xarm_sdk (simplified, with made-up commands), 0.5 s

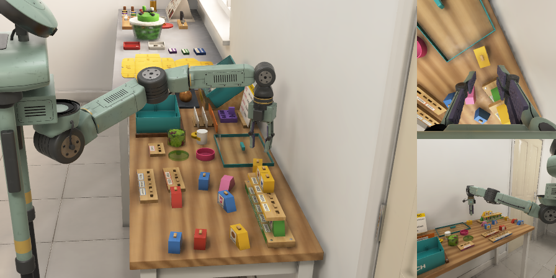R 885 92 121, 0 -1 -100, 77 -63 0, 43. Base. Camera 218 -1609 926, 25 88 -40, 96 -26 3
arm.set_servo_cartesian([884.6, 91.5, 121.3, 179.8, 0.2, 50.6])
arm.set_gripper_position(304)
base.move(0.0, 0.0, 0.0)

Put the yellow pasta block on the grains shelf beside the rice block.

arm.set_servo_cartesian([891.0, 117.2, 85.6, 179.9, 0.0, 68.7])
base.move(0.1, 0.1, 0.0)
